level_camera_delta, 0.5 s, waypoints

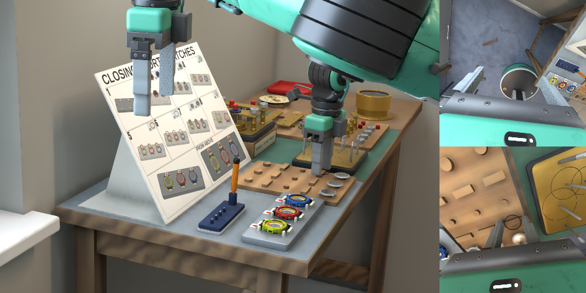R 243 514 1506, 0 100 0, 55 0 83, 38. L -77 236 957, 0 100 0, 19 0 98, 110. Base. Camera 545, 1 30 95, 100 -4 0

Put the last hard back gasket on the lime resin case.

R500502500500500500494 L500500500500500500500 B500500500
